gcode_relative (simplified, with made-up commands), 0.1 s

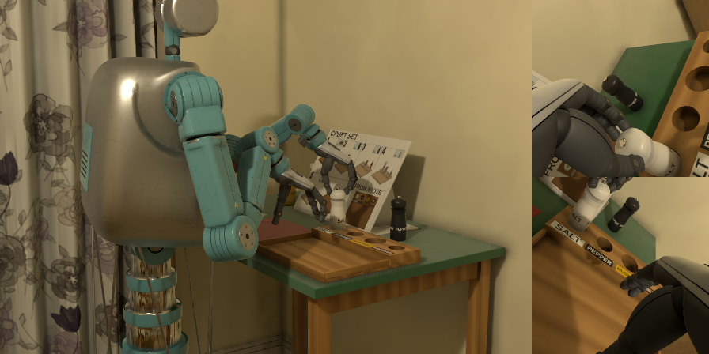R 348 -120 892, 0 0 -100, 100 0 0, 96, tips 15 -12 123, 21 106 124, 4 106 125. L 530 27 925, 1 0 -100, -95 30 0, 31, tips 16 -23 125, 21 -69 126, 4 -68 125. Base. Camera -299 -1683 1294, 33 93 -17, 94 -34 -1

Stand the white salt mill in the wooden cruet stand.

T2 G91 G1 X-0.1 Y0.3 Z-2.5 A0.0 B0.0 C0.0 S15.8
